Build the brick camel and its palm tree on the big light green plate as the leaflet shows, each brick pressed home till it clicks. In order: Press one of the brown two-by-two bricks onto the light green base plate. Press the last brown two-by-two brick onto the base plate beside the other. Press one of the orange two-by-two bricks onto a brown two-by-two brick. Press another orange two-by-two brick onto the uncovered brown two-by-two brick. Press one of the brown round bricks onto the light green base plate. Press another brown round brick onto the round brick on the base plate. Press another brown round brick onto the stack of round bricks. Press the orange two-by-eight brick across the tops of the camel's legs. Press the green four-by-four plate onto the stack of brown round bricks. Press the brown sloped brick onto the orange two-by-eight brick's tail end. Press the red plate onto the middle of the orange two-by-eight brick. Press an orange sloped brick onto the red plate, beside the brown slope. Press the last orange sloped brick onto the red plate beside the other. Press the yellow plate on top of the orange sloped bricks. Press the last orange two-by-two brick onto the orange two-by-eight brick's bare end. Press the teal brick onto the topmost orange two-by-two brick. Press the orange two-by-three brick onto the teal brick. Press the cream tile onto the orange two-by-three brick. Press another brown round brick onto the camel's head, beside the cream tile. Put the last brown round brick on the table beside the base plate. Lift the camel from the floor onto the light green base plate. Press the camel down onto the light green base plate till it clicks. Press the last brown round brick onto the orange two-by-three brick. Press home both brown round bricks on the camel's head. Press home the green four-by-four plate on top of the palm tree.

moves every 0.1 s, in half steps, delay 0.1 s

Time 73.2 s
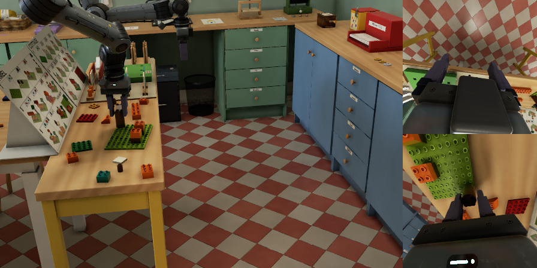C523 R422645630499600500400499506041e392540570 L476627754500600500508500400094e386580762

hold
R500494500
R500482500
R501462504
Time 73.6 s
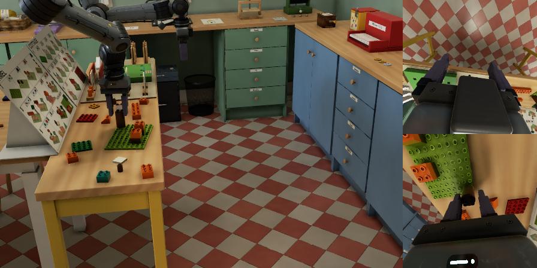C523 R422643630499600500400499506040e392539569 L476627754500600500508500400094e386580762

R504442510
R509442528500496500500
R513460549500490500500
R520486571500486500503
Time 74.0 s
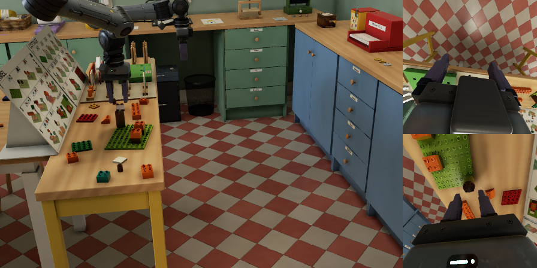C523 R423633634500600500400500503040e394537569 L476627754500600500508500400094e386580762

R524510586500484500500e567550563
R524528592500484500500e582536570
R526538585499484499500e580528573
R520548573500486500500e555530569
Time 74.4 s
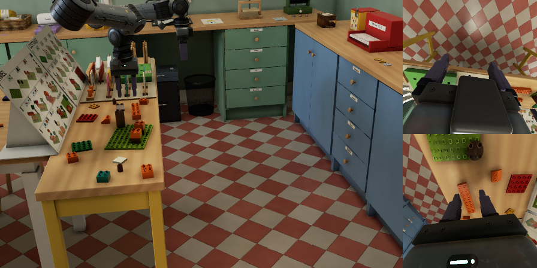C523 R429636653500600500400500491043e408547582 L476627754500600500508500400094e386580762

R516556561500490500500
R510554541500492500500
R503540520
R501522504
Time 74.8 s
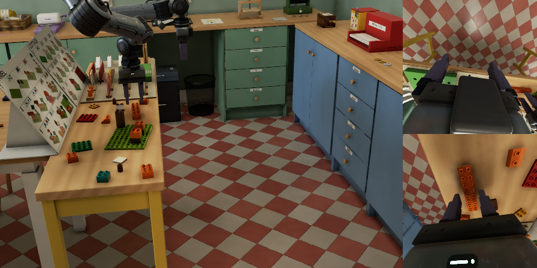C523 R432648665500600500401500484043e416555596 L476627754500600500508500400094e386580762

R501510499
R500502500
hold
hold
R500506500
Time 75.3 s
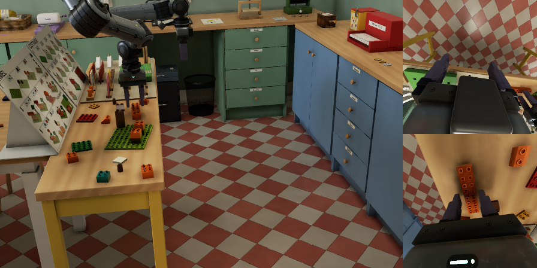C523 R432650665500600500401500484043e416555596 L476627754500600500508500400094e386580762

R500512500
R499522501
R499528501500502500500
R499524501
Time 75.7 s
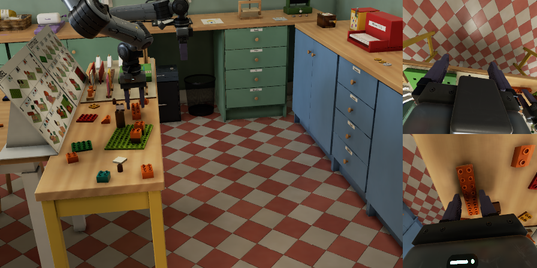C523 R432652665500600500401500484043e415556596 L476627754500600500508500400094e386580762

R500516500
R501508499
hold
hold
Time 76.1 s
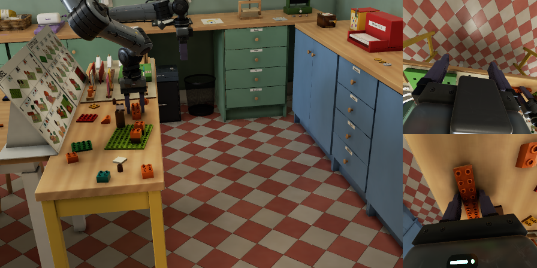C523 R432656665500600500401500485043e414557597 L476627754500600500508500400094e386580762

R500500500500500500479
hold
hold
hold
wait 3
